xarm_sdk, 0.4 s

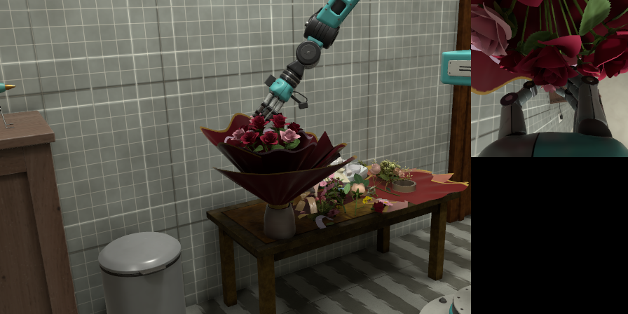R 438 566 372, 20 63 -75, -91 40 10, 21, tips 0 -18 121, 19 14 122, 0 18 123, -19 14 122. Camera -714 1235 604, 86 -43 -25, -46 -89 -6
arm.set_servo_cartesian([438.1, 565.6, 372.3, 172.8, 40.8, -118.3])
arm.set_gripper_position(169)
arm.move_thumb(0.0, -18.0, 121.0)
arm.move_index(19.3, 13.5, 122.0)
arm.move_middle(0.0, 17.9, 122.7)
arm.move_ring(-19.3, 14.2, 122.4)

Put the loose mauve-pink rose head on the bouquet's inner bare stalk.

arm.set_servo_cartesian([437.9, 564.6, 367.3, 172.8, 40.8, -118.3])
arm.set_gripper_position(35)
arm.move_thumb(0.0, -4.1, 115.9)
arm.move_index(19.3, 6.0, 119.8)
arm.move_middle(0.0, 8.5, 120.6)
arm.move_ring(-19.3, 7.2, 120.4)
